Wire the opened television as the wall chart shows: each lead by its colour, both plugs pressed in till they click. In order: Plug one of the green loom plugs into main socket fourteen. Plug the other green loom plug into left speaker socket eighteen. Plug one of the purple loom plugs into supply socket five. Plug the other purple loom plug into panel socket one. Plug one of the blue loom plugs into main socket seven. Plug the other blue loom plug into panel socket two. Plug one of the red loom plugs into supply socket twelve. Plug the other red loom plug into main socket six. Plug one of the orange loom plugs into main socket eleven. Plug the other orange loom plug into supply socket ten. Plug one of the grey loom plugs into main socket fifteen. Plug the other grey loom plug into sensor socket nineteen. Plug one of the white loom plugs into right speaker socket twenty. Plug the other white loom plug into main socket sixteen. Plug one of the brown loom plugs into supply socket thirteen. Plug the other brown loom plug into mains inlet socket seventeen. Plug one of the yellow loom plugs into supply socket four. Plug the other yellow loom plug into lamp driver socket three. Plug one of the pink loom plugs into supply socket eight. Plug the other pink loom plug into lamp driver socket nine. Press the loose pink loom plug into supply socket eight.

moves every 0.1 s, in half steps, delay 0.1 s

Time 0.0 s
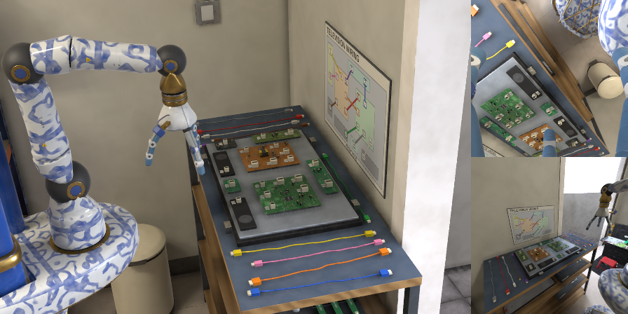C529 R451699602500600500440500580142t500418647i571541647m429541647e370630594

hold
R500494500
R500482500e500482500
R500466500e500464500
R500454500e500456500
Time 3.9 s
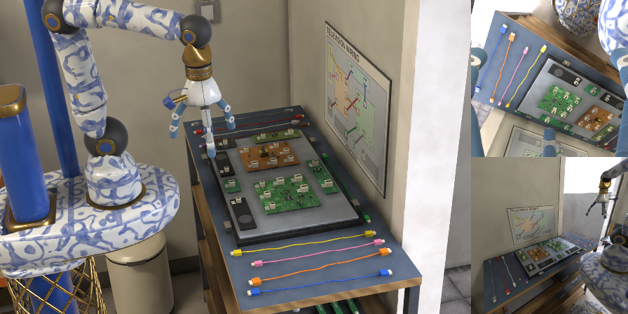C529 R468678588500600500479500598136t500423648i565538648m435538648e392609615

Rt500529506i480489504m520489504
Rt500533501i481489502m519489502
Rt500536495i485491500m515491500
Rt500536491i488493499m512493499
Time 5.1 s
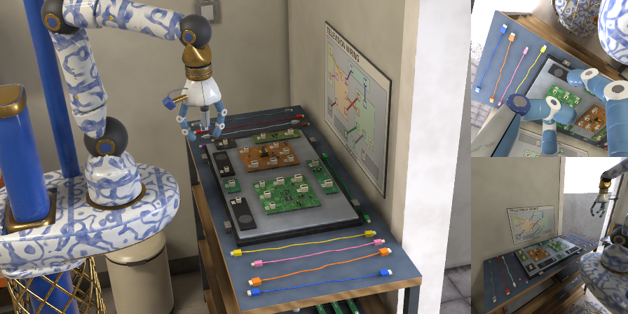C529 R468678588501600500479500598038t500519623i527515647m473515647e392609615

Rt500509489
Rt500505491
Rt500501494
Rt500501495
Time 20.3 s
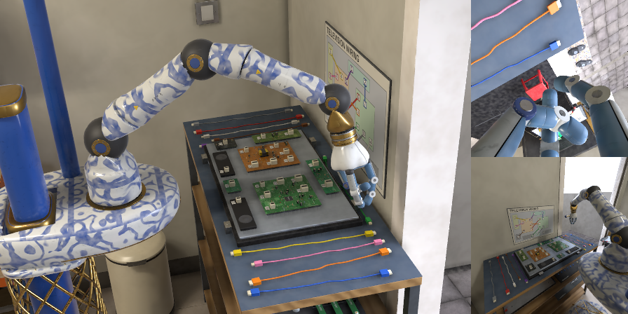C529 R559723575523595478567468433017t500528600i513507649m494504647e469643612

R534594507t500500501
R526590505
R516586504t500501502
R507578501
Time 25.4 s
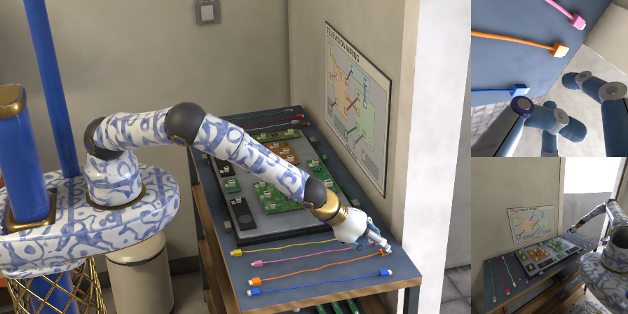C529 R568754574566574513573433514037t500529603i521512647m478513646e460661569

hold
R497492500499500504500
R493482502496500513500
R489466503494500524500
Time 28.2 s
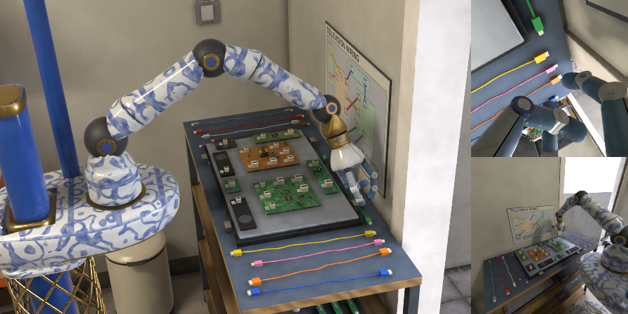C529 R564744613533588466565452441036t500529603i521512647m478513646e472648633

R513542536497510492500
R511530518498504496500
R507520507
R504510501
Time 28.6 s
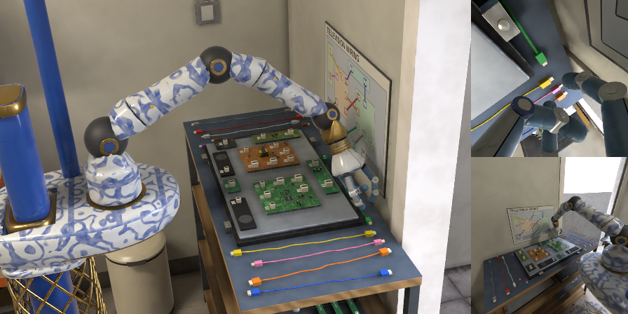C529 R567752620535586462558449437036t500529603i521512647m478513646e475656642

hold
hold
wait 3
Ri491495501m508495502
hold
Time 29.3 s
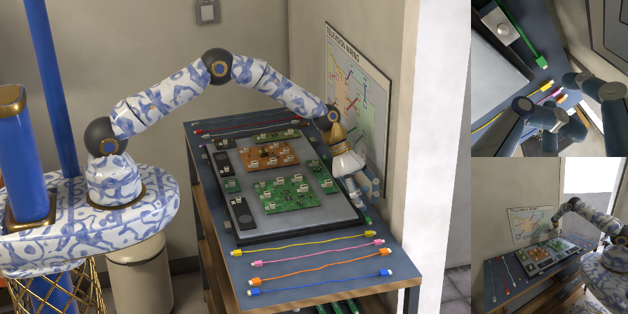C529 R567753620535586462558449437036t500529603i521512647m478513646e475657642

Ri490495500m509495500
Ri494496499m507496499
Ri496498499
Rm503498499
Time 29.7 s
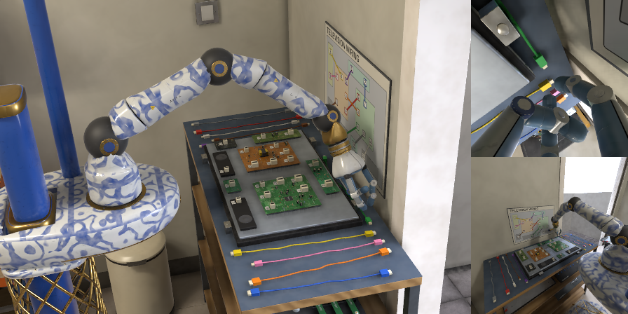C529 R567753620535586462558449437021t500529603i511507647m488507647e475657642

hold
hold
hold
Rt500500499
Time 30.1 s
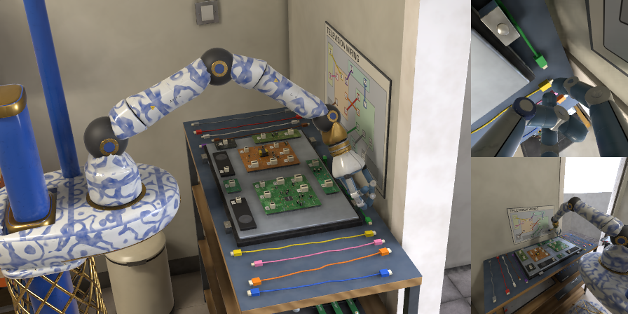C529 R567753620535586462558449437019t500528601i510506647m490506647e475657642

Rt500499498
hold
R500502503
R501514514497494497500
R501528528494486495500t500500501
R504538537494482492500
R506540535495482493500t500501502
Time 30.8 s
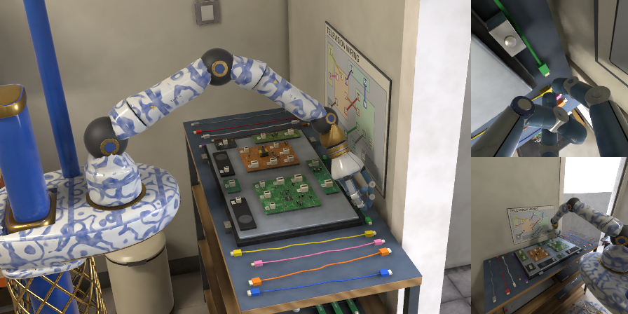C529 R567756623539584463560446441018t500528601i510506647m490506647e475659645

R508534521497488497500
R509522505
R507510490t500500499
R505504480t500499498
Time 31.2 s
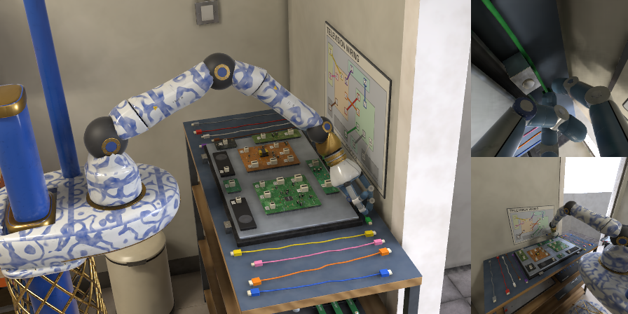C529 R569764628544582464563443448019t500529603i510506647m490506647e476664649

R505500477
R502498477
R498490482
R492478485500502500500
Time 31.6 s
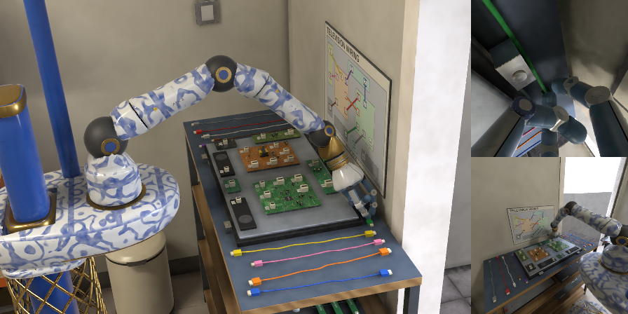C529 R570764623544582464563443448018t500528601i510506647m490505646e477663646

R489468479504512504500t500501501
R490458472509520508500t500501502
R493462469509522508500
R493468475509520508500
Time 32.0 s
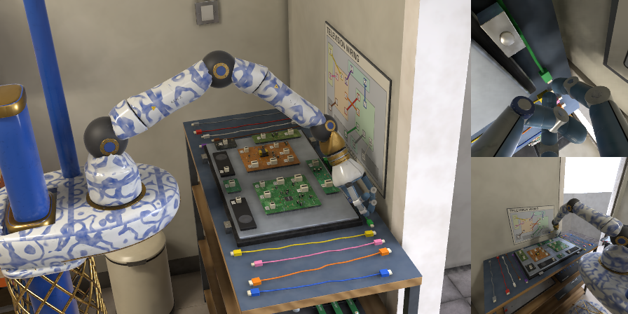C529 R568757619539584464560447441018t500528602i510506647m490505646e476659642

R497482486t500500498
R500494494t500499498
hold
hold
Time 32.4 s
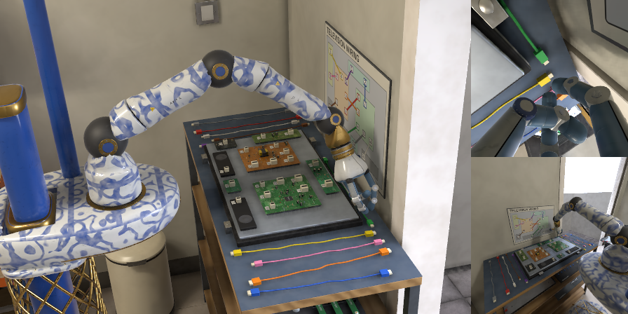C529 R567753615533587464557451434018t500528601i510506647m490505646e476657638

Ri509505500m491505500
hold
Rt500501501i509505500m491505500
Rt500501502
hold
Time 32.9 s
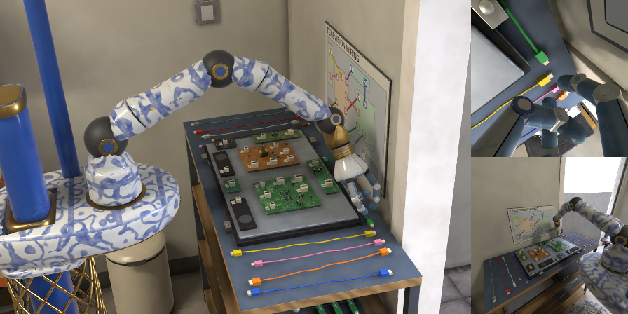C529 R567753615533587464557451434029t500528601i517510647m483510646e476657638

hold
hold
hold
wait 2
R502508504
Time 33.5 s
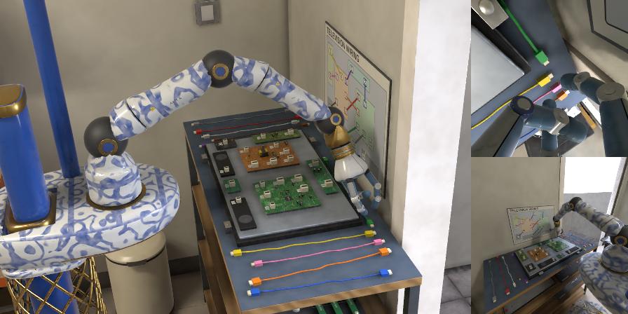C529 R567753615533587464557451434034t500529603i520512647m480511647e476657638

R502520510500498503500
R503532514
R505542515501496501500
R506540514503496500500
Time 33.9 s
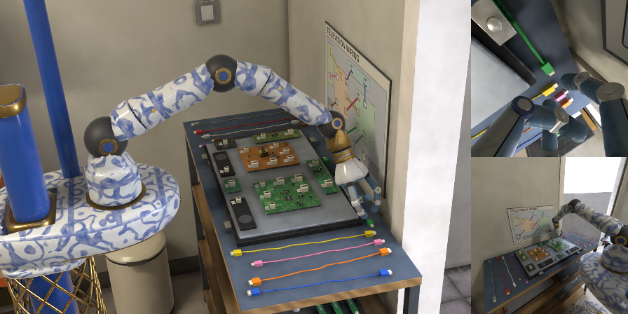C529 R568759617532588464558452434034t500529603i520512647m480511647e478661639

R506530508
R504520504
R504510501
R503504500
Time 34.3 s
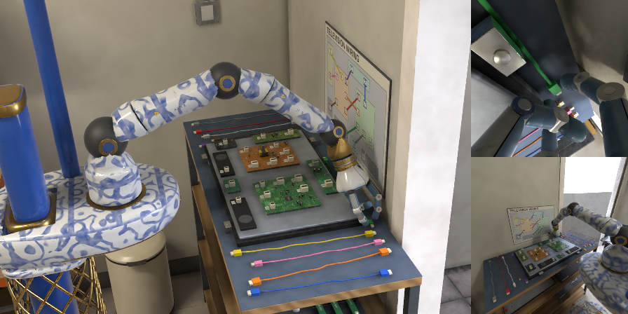C529 R569765619532588465559453435034t500529603i520512647m480511647e480666639

hold
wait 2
Ri491495501m508496501
hold
Ri491494500m509495501
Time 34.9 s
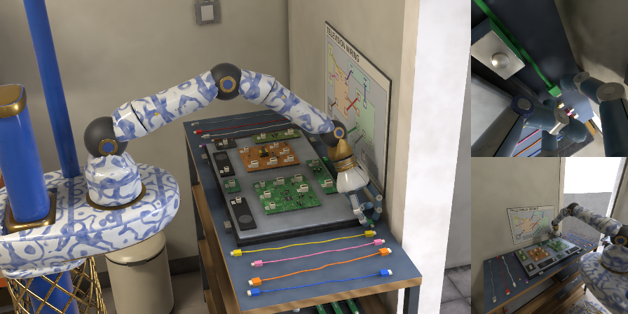C529 R569765619533588466559453435032t500529603i519511647m481511647e480667639

Ri490494497m511493497
Ri486492494m512493496
Rm513492495
R499502501i488496495
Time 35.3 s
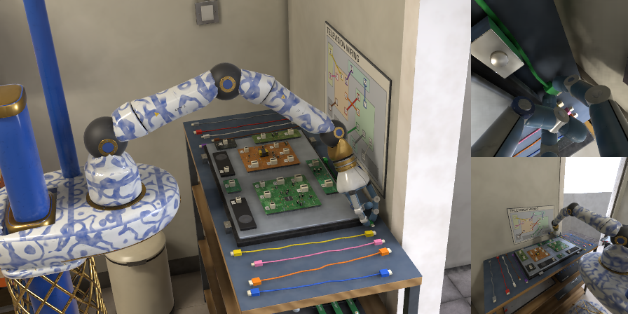C529 R570765619533588466559453435021t500529603i511504648m487507649e480667639

Ri490499496m513494494
Rm513494494
Rm513493494
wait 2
R497496500
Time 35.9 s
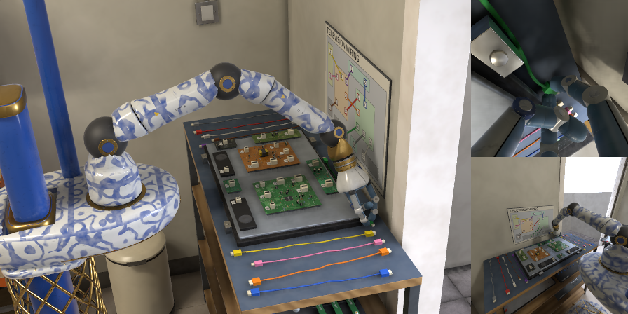C529 R570765619533588465559452435021t500529603i511503647m487507649e480666639

R494490500
R492476500
R486466501
R487472499t500499498
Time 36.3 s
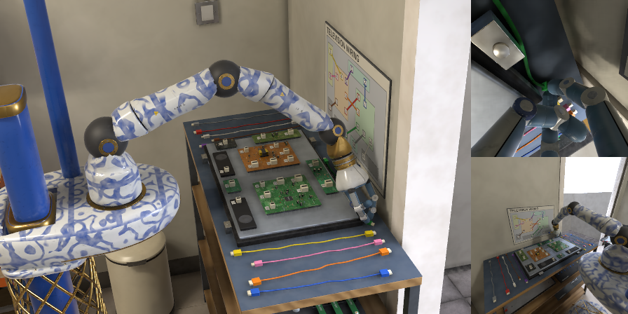C529 R568761619533588466559453435010t500529603i505502645m495502646e478662639

R491480498
hold
R499496499i495500498
Rt500500501
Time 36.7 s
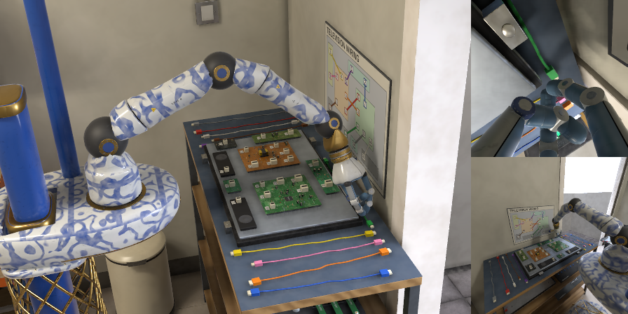C529 R566758619533588466559453435011t500528601i506501645m494501646e477659639

hold
Rt500501501i509507501m493506500
Ri507506500
Ri508506500m493506500
Rt500500499i510506501m491506500
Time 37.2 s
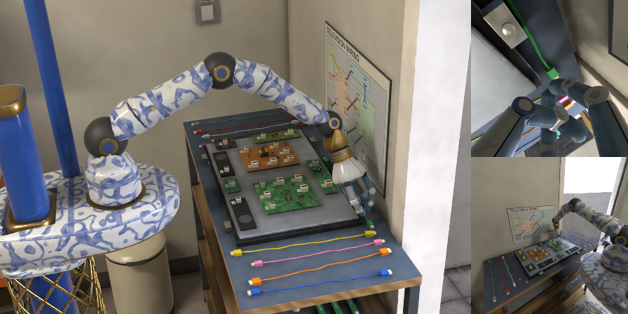C529 R566758619533588466559453435017t500528602i510505645m491505646e477659639

Rt500499498m492505500
hold
hold
hold
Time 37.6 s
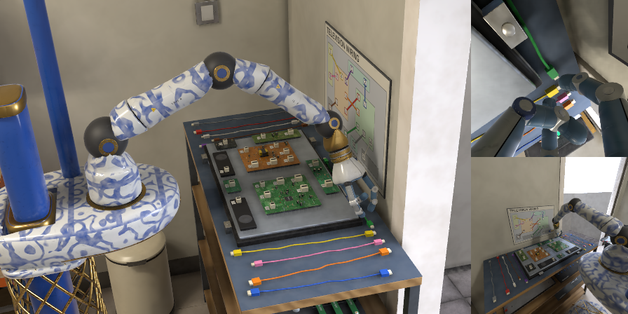C529 R566758619533588466559453435032t500528600i519511646m481511646e477659639

Rt500500501
hold
Rt500501502
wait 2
R501504499499504499500
R504510498498506496500
R508520500497510492500
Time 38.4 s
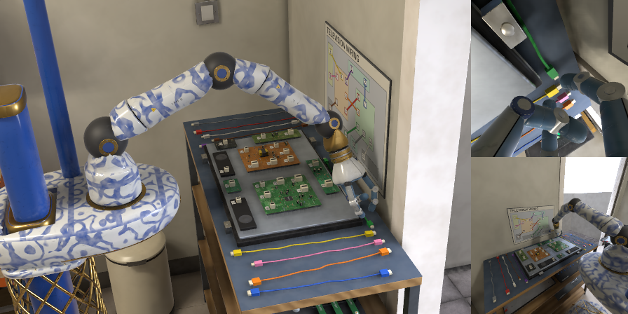C529 R567758618533588464558452434034t500529602i520511646m480511646e477660640

R508524500495514487500
R507526501494514489500
R507524501495510490500
R506518500497506494500
